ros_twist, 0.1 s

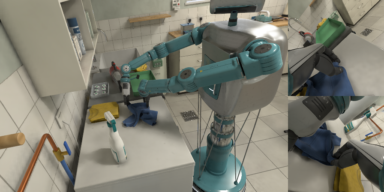R 603 -185 903, 14 -2 -99, 16 99 0, 0, tips 15 40 124, 21 51 126, 6 49 124. L 469 -182 866, 0 1 -100, -1 100 1, 17, tips 15 -27 125, 21 -59 126, 4 -61 125. Base. Camera 578 795 1555, -8 -84 -53, -98 16 -10

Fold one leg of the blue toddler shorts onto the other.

right_twist: {linear: {x: 0.000, y: 0.000, z: 0.000}, angular: {x: 0.00, y: 0.00, z: 0.00}}
right_gripper: {position: 0.000}
right_thumb: {thumb_x: 0.000, thumb_y: 0.000, thumb_z: 0.000}
right_index: {index_x: 0.000, index_y: 0.000, index_z: 0.000}
right_middle: {middle_x: 0.000, middle_y: 0.000, middle_z: 0.000}
left_twist: {linear: {x: 0.000, y: 0.000, z: 0.000}, angular: {x: 0.00, y: 0.00, z: 0.00}}
left_gripper: {position: 0.006}
left_thumb: {thumb_x: 0.000, thumb_y: -0.011, thumb_z: 0.001}
left_index: {index_x: 0.000, index_y: 0.027, index_z: 0.001}
left_middle: {middle_x: 0.000, middle_y: 0.014, middle_z: 0.000}
cmd_vel: {linear: {x: 0.000, y: 0.000}, angular: {z: 0.00}}
